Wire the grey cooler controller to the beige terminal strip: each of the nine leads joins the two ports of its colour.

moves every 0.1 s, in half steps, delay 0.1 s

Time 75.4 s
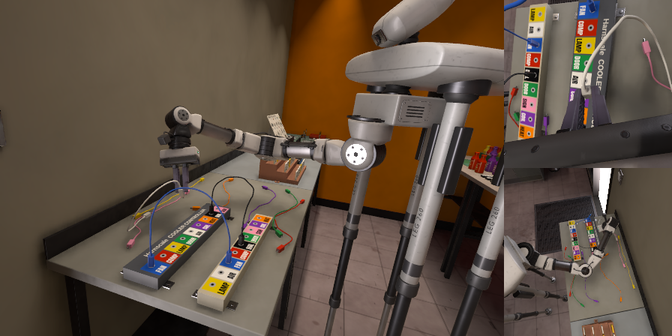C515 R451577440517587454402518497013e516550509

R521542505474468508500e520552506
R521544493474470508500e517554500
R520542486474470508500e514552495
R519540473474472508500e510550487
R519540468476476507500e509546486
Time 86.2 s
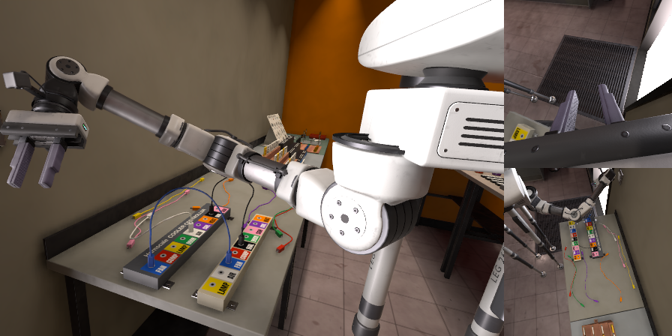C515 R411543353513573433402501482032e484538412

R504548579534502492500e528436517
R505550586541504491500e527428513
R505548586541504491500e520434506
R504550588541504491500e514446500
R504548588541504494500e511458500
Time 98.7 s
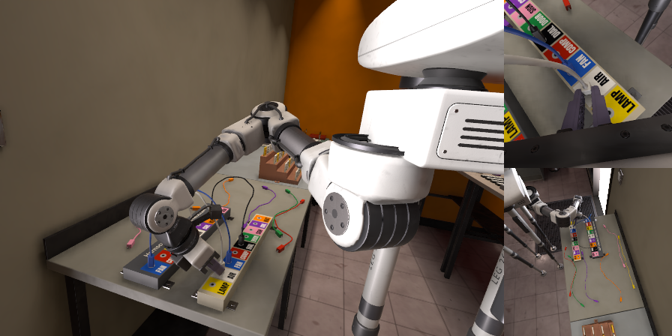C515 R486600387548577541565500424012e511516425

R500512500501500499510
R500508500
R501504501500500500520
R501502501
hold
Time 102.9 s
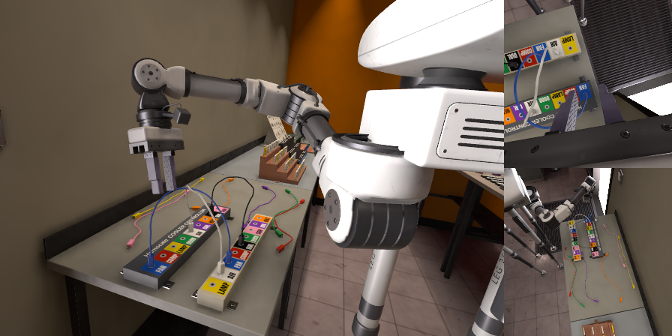C515 R455552384519596477458487410032e530505427

R505474537496540496500e531486498
R508478537494540494500e531500503
R512480538496540493500e532506505
R515482538496540493500e532500502
R516484540497540491500e532502502
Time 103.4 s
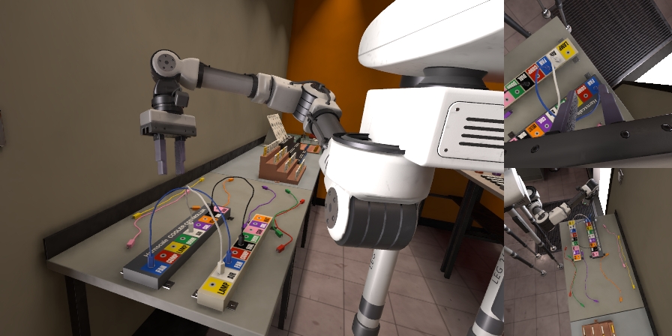C515 R457545393513594468429486431032e537503427

R518486539496540490500e530518508
R518490539495540489500e527518508
R520492539495538489500e532506502
R523492539495538489500e533492496
R523492539496538487500
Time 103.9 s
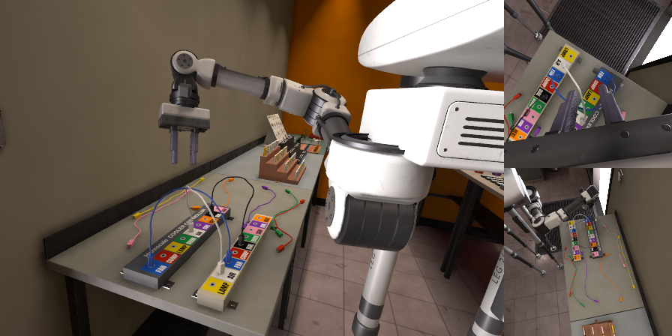C515 R461542403509591460409492460032e545505428

R523492539496538487500
R523496539496538487500
R523496539497538486500e525510500
R523496539496538484500e524514502
R525496537496538484500
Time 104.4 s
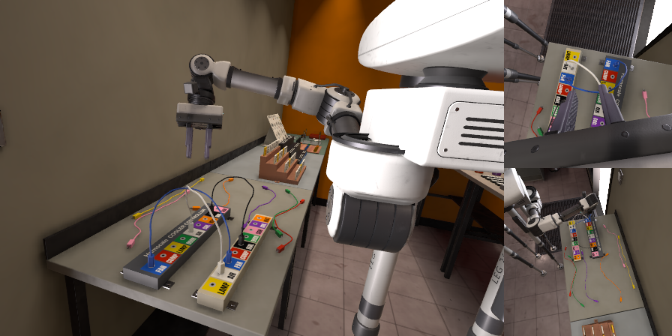C515 R467540413504589455400502493032e553504427

R528498537495538483500
R528500537495536483500
R525500537495536483500e520490492
R526500539495536483500e519492493
R528500537495536483500e520512500
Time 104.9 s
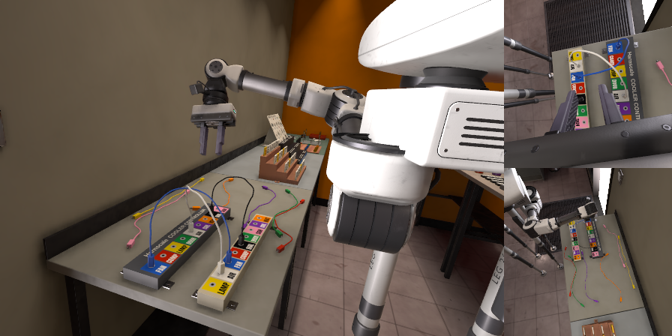C515 R474540423501586450406518528032e559504426

R528502537495536483500e517516503
R528502537496536482500
R528502537495536480500
R529504536495536480500
R529504536495536480500
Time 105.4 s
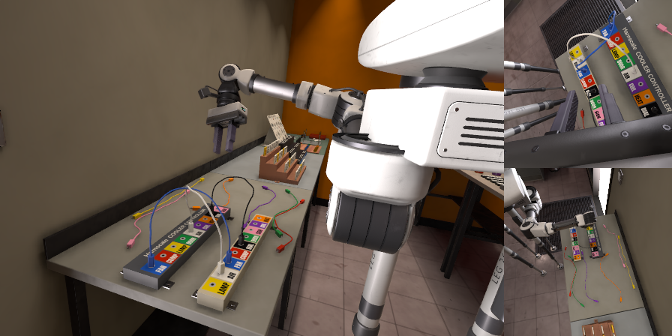C515 R480540432498584446421532552032e563506426

R528506534495534480500e507486493
R529506533495534480500e507492496
R530508535496534479500e508512503
R532510533493534479500e513520504
R530512535493534479500
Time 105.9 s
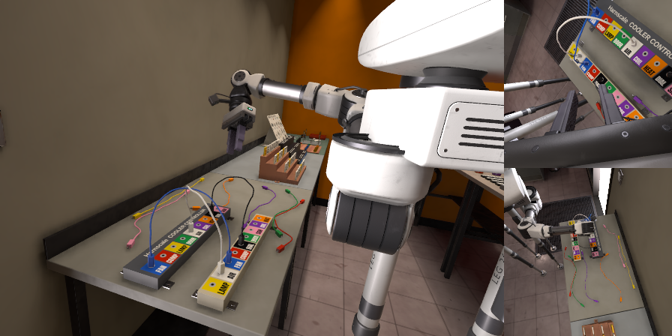C515 R488542441496582444447546571032e566505425

R531512532495534477500
R532514530495534477500
R531516529495534477500
R531518529495534477500e504494496
R532520527495534477500e506492494
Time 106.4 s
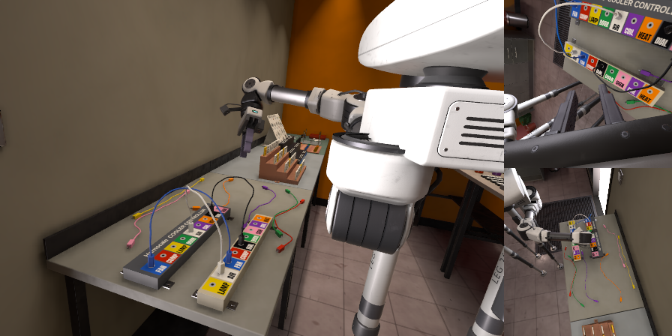C515 R496546449494580440484558580032e568506425

R534522523495534477500
R532524522495532477500
R531526520495532477500
R531530518493532476500
R532532513493532476500
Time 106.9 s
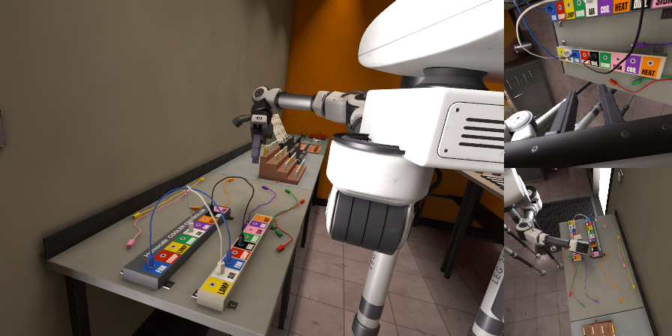C515 R504551455492579439516562577032e570506424

R531534512495532477500e520520500
R530534508496532476500
R527536505495532474500
R527538502493532476500
R526540498493532476500
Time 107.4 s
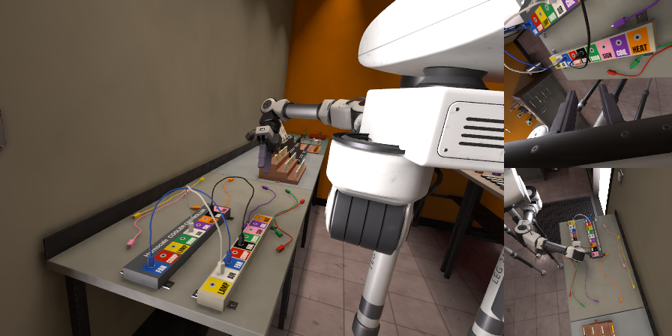C515 R511559457491578437549558565032e574509424

R524540496493532476500
R523540495495532474500
R521538496495530477500e510494493
R514524497496520484500e504494496
hold
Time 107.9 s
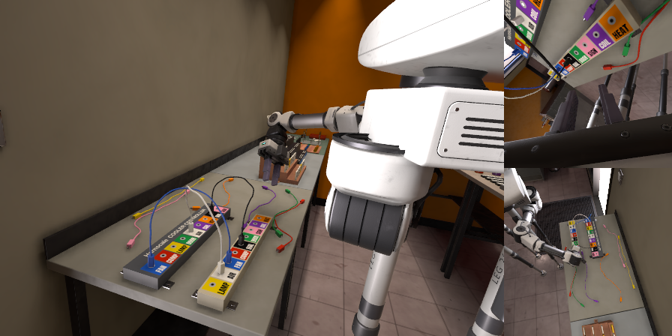C515 R517569457490576436576548544032e578510423

hold
R500500500
hold
R504508499500506494500e507512502
R514524497496518484500e517526500
R521538496495528477500e518522499
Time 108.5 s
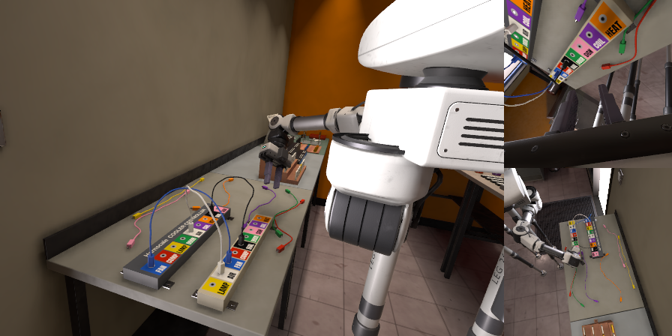C515 R519572456490576436581544539032e578510423

R523540495493532476500e510500496
R521540493495532474500e501486496
R520540495493530473500e496484496
R521542496493530473500e496492499
R520542495495532474500
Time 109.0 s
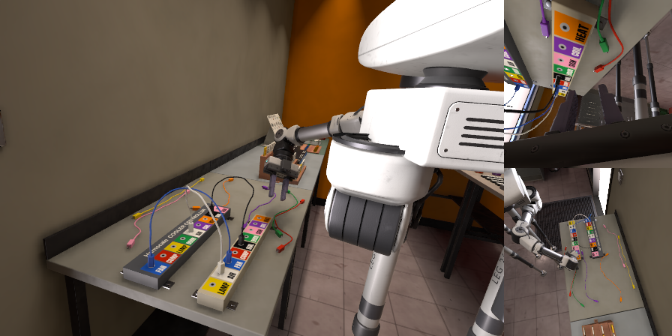C515 R524582455489575435596525513032e580511422

R519544493495532474500
R517544492493530473500
R511548492493526476500
R507550490496522482500e499510504
R503540492497514489500
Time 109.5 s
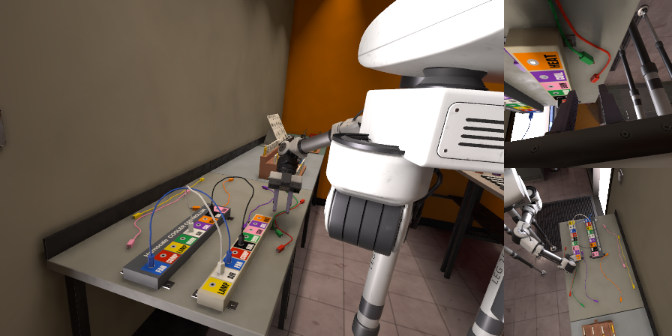C515 R528593453488574434599504487032e580513422

R501520496500506494500
hold
R500500500
hold
R499502499500498500489
R496510499503490500500e497512506
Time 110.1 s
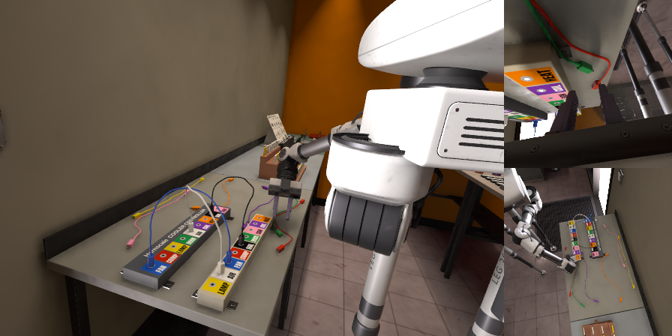C515 R529597452488574434598500482032e580514423

R490518496503478500500e496528510
R492522494504470501500e497538511
R496520496506466500500e496534510
R501520496506466500500
R501520496506466500500
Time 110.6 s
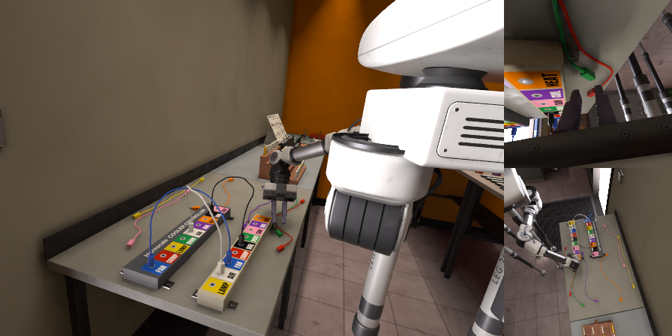C515 R527601451502577436600500504021e580520425

R504524496506468500500
R506526497506470500500
R504528496503482500500
R503526494
R501520496
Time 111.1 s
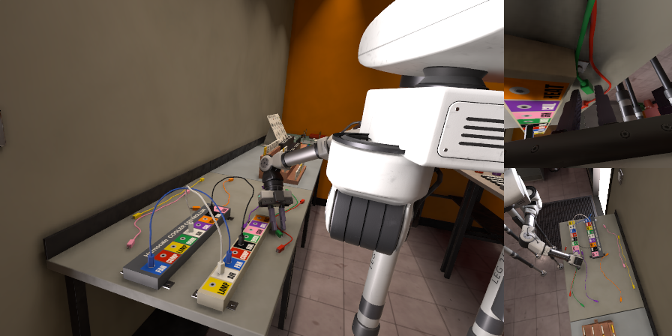C515 R528608450516579440596500526021e576523426

R501510499500500500500
hold
hold
R499502501500500500479
hold
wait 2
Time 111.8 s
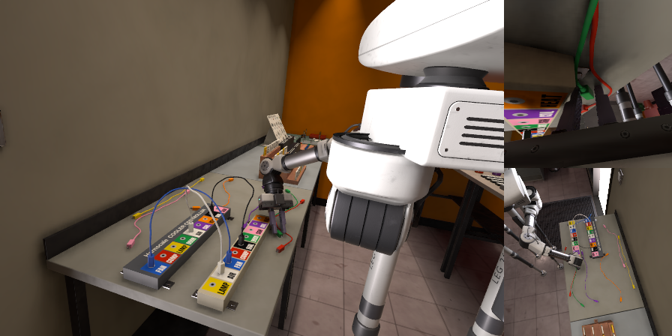C515 R529610450516579440596501527021e577524427

hold
R500500500
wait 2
R497482511500500500507
R494462523e483478503
R489440538
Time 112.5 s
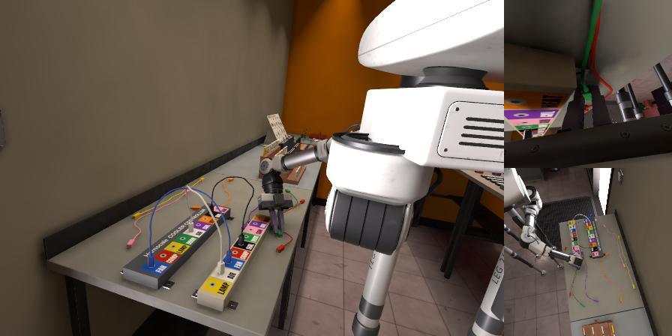C515 R528608451516579440596500527012e575523427

R486426546
R485414553499498501500
R483412555499494504500
R486432544496486513500
R490454527494478523500e481500507
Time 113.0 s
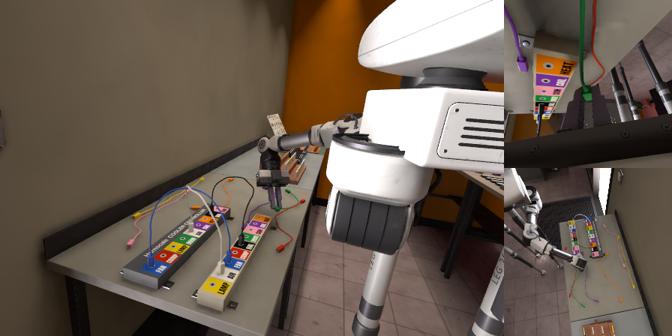C515 R525590462516579440596502528012e569518428

R494472517491474528500e491504503
R496476513492474530500e494508506
R494480511492474530500e496512504
R493480510492474530500e494510503
R491478511492472530500e490510504
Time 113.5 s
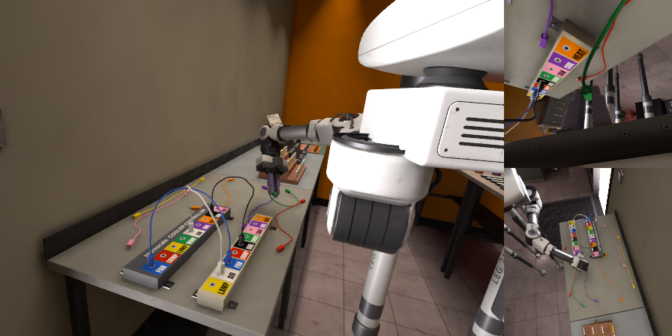C515 R523581467511578438585525546012e566520429

R493478510492474530500e490506504
R490480507494474531500e490496501
R489484500494474531500e494496500
R486492491495474530500e501498499
R485500484495474530500e513504496
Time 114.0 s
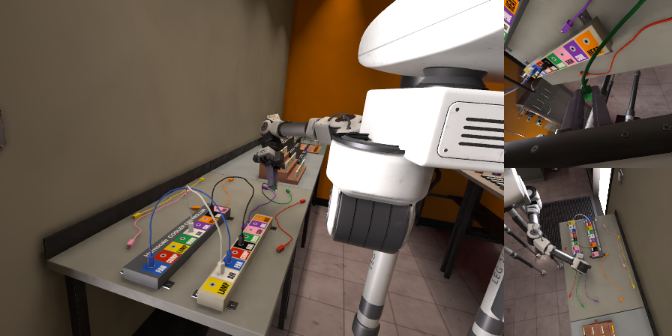C515 R520576469506576435563548562012e563520430

R486502480497474531500e520510498
R488502479495476532500e523510495
R486502477497476531500
R485502478497476531500
R485504478498476532500
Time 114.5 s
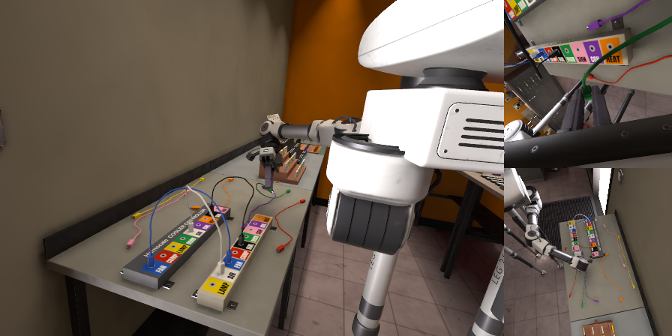C515 R517577464500574433533563570013e568522429

R486508480498476532500
R489512483498476532500
R490514484498474532500
R492518486498476532500e513524499
R490520487501476533500
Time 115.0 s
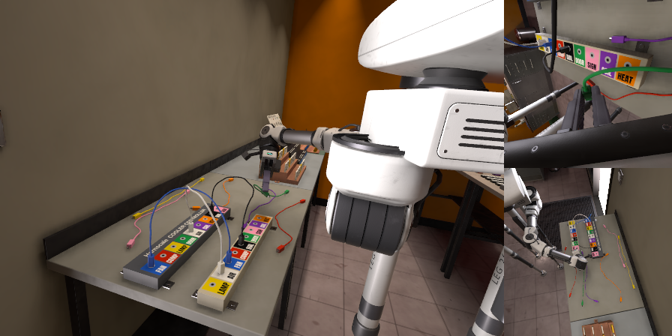C515 R513579460494572431498569572013e572528429

R492520489501476533500
R492522489501476533500
R492520489501478533500
R492520489501478533500e513530496
R493518487504478533500e514522495
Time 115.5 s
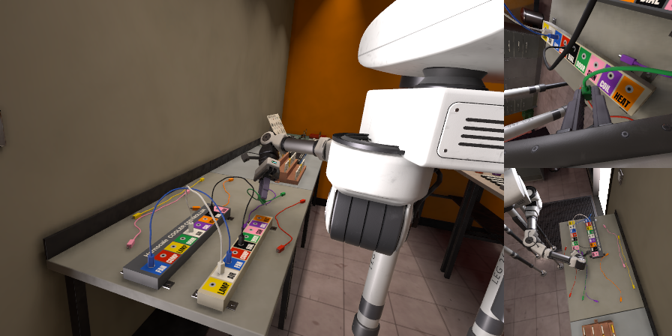C515 R511584456488569429461562568013e576537428

R493518484504476533500
R490516481502476534500
R490514481502478534500
R492512480504478533500
R492510480505478534500
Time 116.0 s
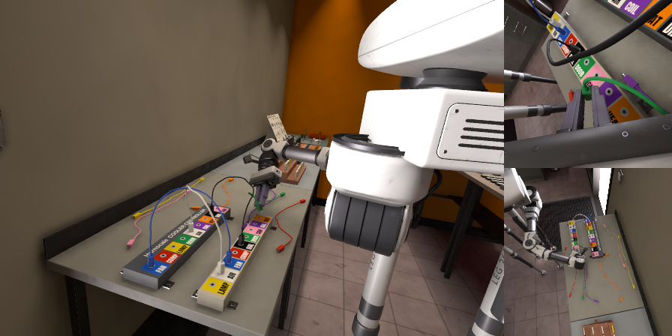C515 R509588452483567428434547559013e579543427

R490510479505478534500
R493508484502486526500
hold
R499500499500498503500
hold
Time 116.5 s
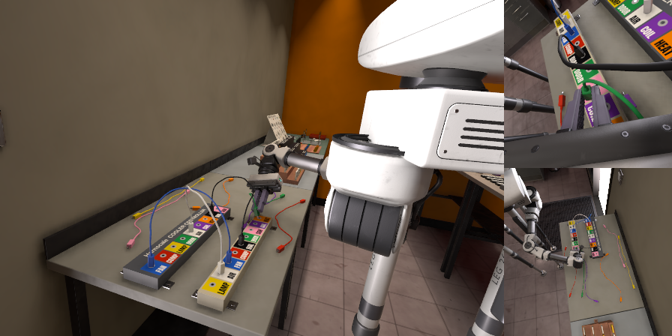C515 R507590448479565427418529549013e582550424

R500500500
hold
hold
R497500500 B500501499
R496500499 B500501497
R493500498500498500500 B500501496
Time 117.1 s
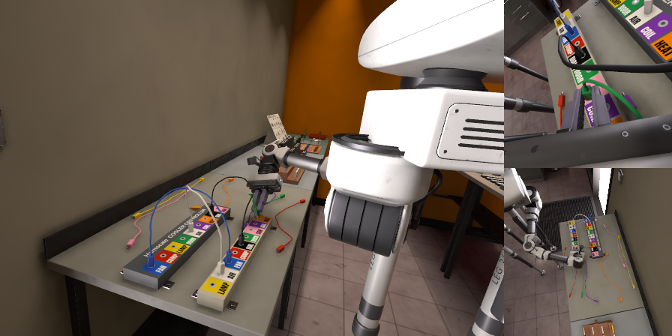C515 R507590448479565427418528549013e582550424

R492500497 B499502495
R489500497500496500500 B499503494
R487500496 B499503492
R485500495500496500500 B499503491
R482500495500496500500 B498504490
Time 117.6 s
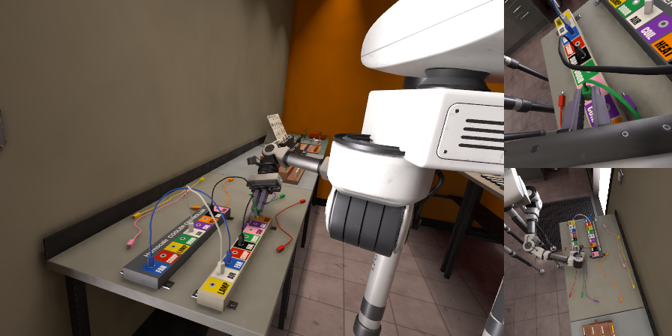C515 R507590448479565427418528549013e582550425

R480500494500496500500 B498504489
R479498493500496500500 B498505488
R477500494500494500500 B499505487
R475500494500494500500 B498506486
R472500491500494500500 B498506484
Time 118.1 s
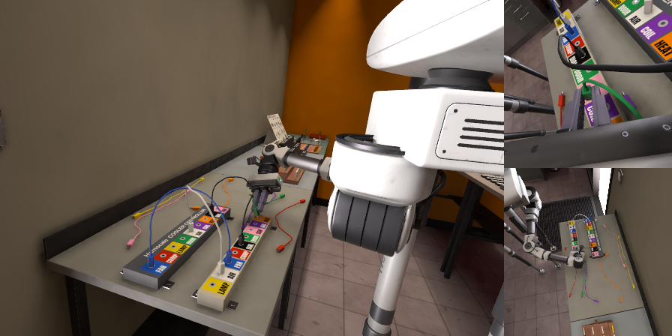C515 R507590448479565427417529549013e582551425

R472500491500494500500 B498507483
R470500490500494500500 B498507482
R468500489500492500500e479492510 B498507481
R465500489500492500500 B497507480
R465500489500492500500 B497508480
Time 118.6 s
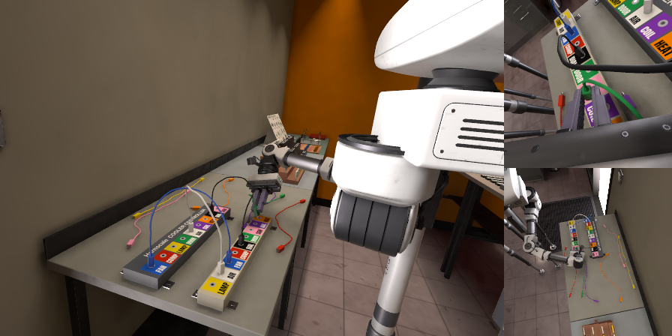C515 R507590448479565427418529549013e582550426

R463502488500492500500 B497509479
R462500487500492500500 B497509478
R461500488500492500500 B497509477
R459500489500490500500 B497509477
R458500488500490500500 B497509476
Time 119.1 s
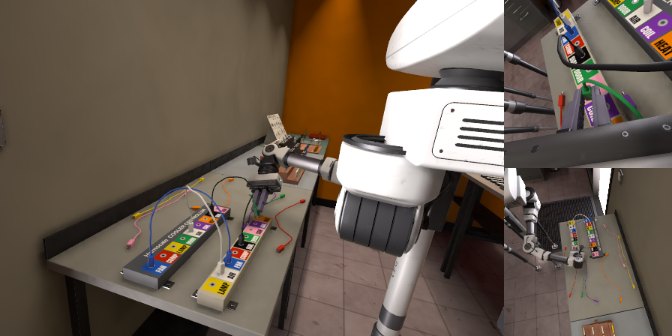C515 R507590448479565427418529549013e583551426

R456500486500490500500e467496512 B497510475
R458500485501490501500e467494515 B497510474
R455498485501490501500e469492514 B497510474
R455500485500490500500 B497510474
R454500486500490500500 B496510474
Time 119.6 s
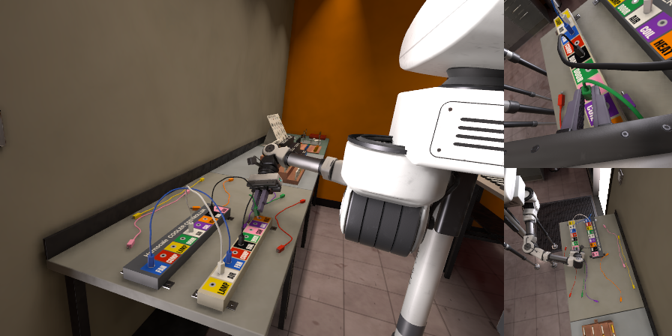C515 R507590448479565427418528549013e583550426

R455500485500490500500 B496511474
R455500485500490500500 B496511473
R455500485500490500500 B497511473
R452500485500490500500 B497510473
R454500486500490500500e460496516 B497510473
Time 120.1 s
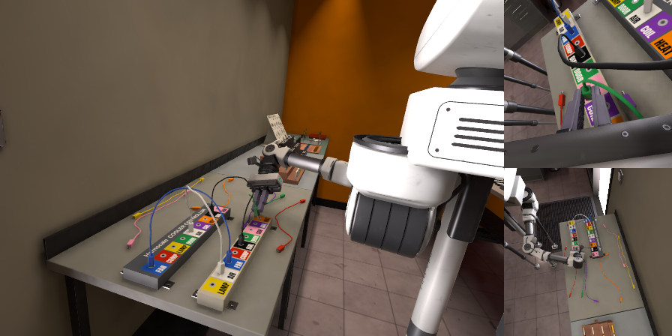C515 R507590448479565427418529549013e584551426

R454500486500490500500e462494515 B496510473
R454500486500490500500e462494515 B496511473
R455500485500490500500 B497511473
R455500485500490500500 B497511473
R455500485500490500500 B497510474
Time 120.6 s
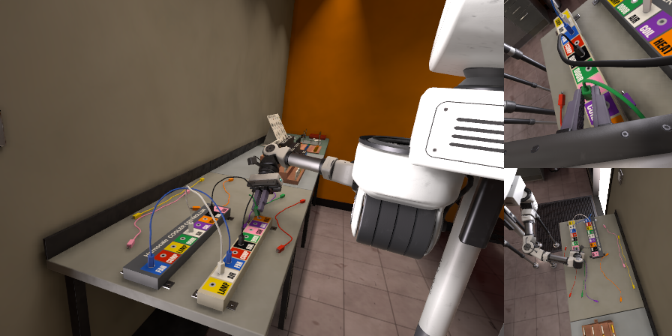C515 R508590449479565427418529550013e584550427

R456500486500490500500 B496510475
R456498486501490501500 B497510475
R458500488501490501500 B497510475
R458500488500490500500e464494512 B497509475
R459500487500490500500e463496513 B497509476
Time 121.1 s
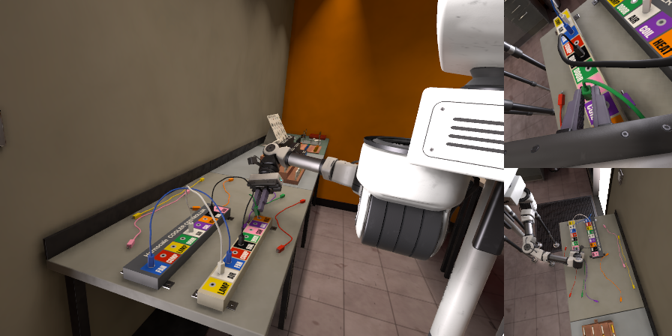C515 R508590449478565427418528550013e584551426

R461500488500492500500e467492512 B497509477
R461500488500492500500e470496509 B497509478
R462500489500492500500 B497509478
R465500489500492500500 B497508479
R468500489500492500500 B497508480
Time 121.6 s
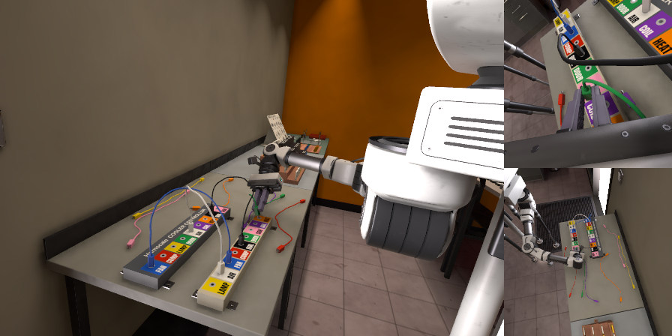C515 R508590449478565427418528550013e584549426

R468500489500492500500 B497507481
R469500491500492500500 B498507482
R469500491500494500500 B498507483
R472500491500494500500 B498506484
R475500491500494500500 B498506485
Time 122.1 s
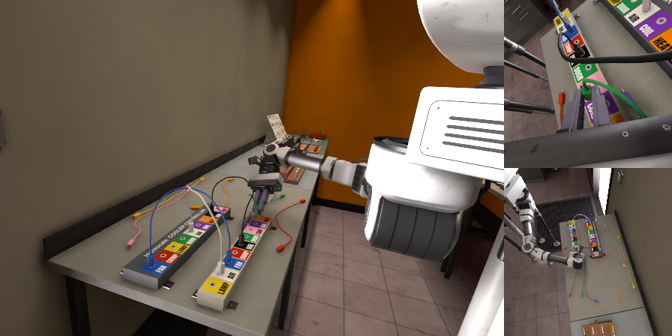C515 R508590449478565427418529550013e583550426

R477500494500494500500 B498505486
R479500495500496500500e481494507 B498505487
R479500493500496500500e484492507 B499505488
R483500494500496500500 B499504490
R485500495500496500500 B499504491
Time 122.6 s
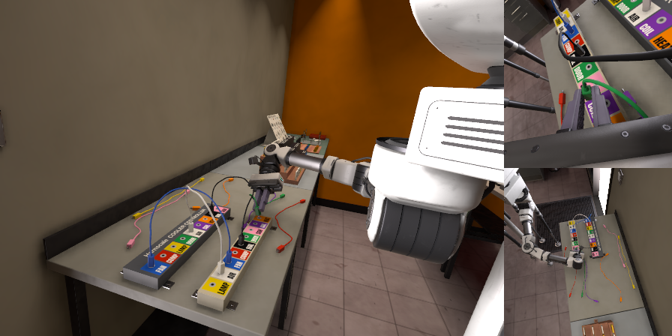C515 R508590449478565427418529550013e584549426

R486500497 B499503492
R489500497500498500500 B499503493
R490500498500498500500 B499502495
R493500498 B499501496
R496500499 B500501497
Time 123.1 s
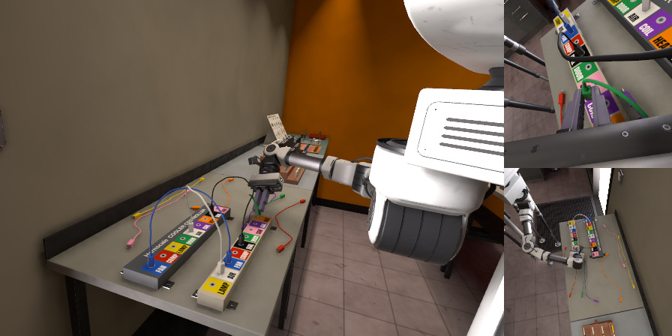C515 R508590449478565427418529550013e583549426

hold
R497500500500498500500
hold
hold
hold
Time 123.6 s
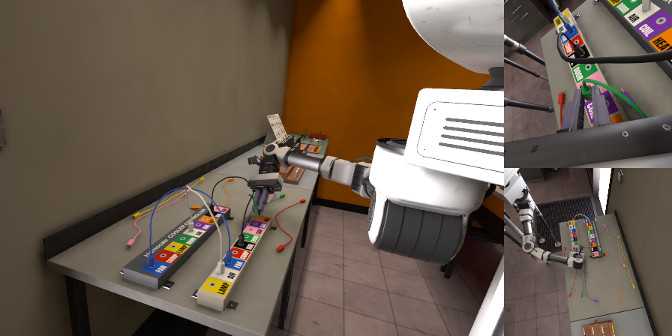C515 R508590449479565427418529550013e583549426

R500480500
R504458501
R520444512504508501500
R541446525506516503500e544468488
R563456542508526506500e563476479
R581472550510530507500e570484474
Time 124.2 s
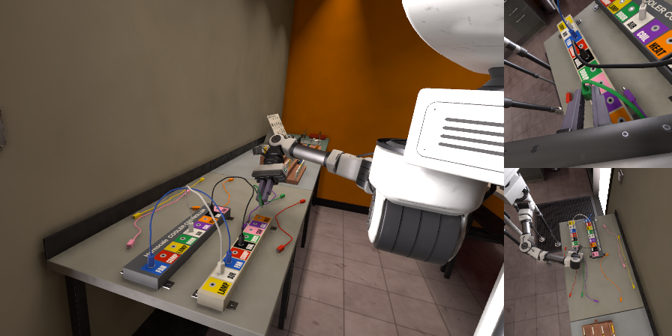C515 R513580453473567431421526556013e590544424

R594484548511534509500e584498461
R596492536510534507500e587500455
R577502493508534509500
R548514449508534509500
R507526418510534510500e606544406
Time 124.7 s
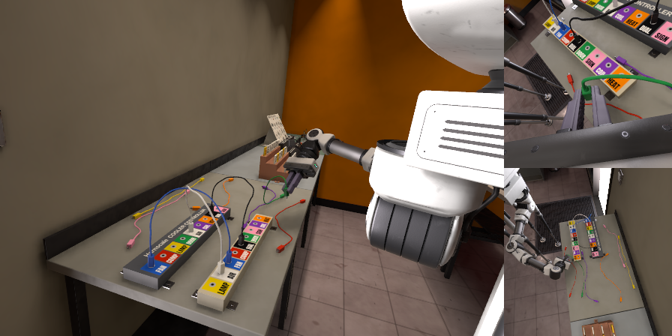C515 R533577460452569446438517577013e608544415

R475536410508534511500e585550407
R449544413505534511500e562552418
R439544420505534511500e547556424
R429542435507532513500e529554441
R423538449507530513500e513546459
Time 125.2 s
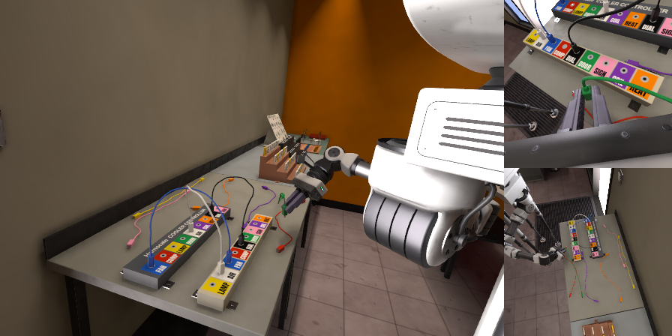C515 R527586440433567468462506592013e629556393

R424532467504524510500e500534483
R432526482503518509500e492524500
R446520491501510504500
R461516494
R477508497
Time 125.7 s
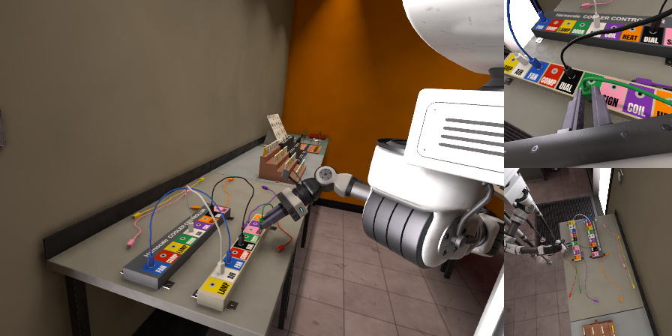C515 R510593431423562484480500598013e629565388

hold
hold
R500500500
hold
hold
R487508501500500500490
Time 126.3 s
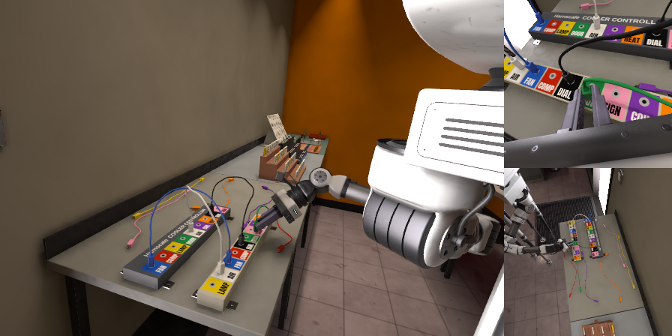C515 R507594431423562485480500598013e628565390

R474516502
R465516501
R469508499
R480502497
R493502498
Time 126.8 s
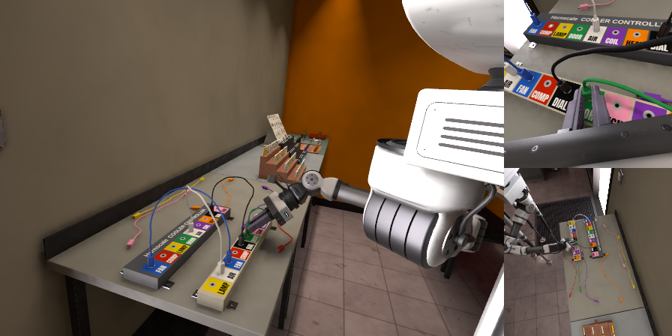C515 R500597431423562484480500598012e624566394

R500506500
R500510500
R500514500
R500520500e500504497
R500526500500500497500
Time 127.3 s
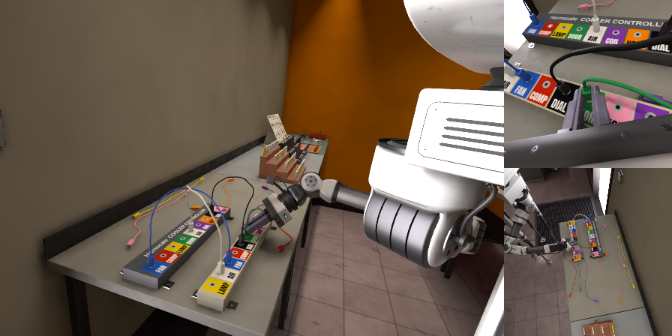C515 R500598431422561485480500598012e624567394

R500534500500500494500
R500540500500500492500
R500544500
R500542500500500489500
R500534500
